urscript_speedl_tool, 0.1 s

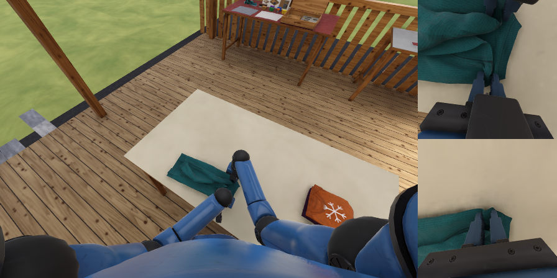R 139 894 358, -4 100 -7, 89 0 -46, 16. L 83 893 245, 12 97 22, 88 0 -47, 17. Base. Head -3 54. Camera 911, 0 81 58, 100 0 0

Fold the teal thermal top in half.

speedl(in_tool([-0.004, -0.012, 0.000, 0.00, 0.00, 0.00]), a=5) # right
rq_move(227) # right
speedl(in_tool([0.007, -0.014, 0.002, 0.00, 0.00, 0.00]), a=5) # left
rq_move(226) # left
set_base([0.000, 0.000, 0.00])
set_head([0.00, 0.00])
